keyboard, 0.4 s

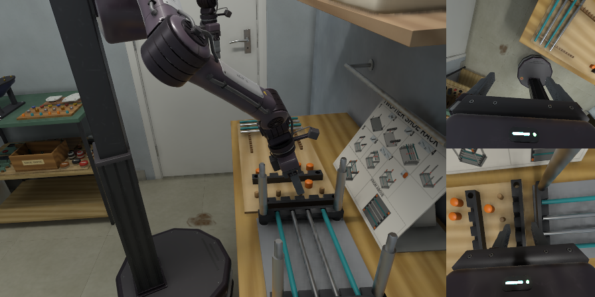R 169 546 723, 33 94 0, 0 0 -100, 45. L -70 300 1337, 0 100 0, 39 0 -92, 110. Base. Camera 634, -4 49 87, 100 8 0

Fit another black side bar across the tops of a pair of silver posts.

R> d7 f21 w5
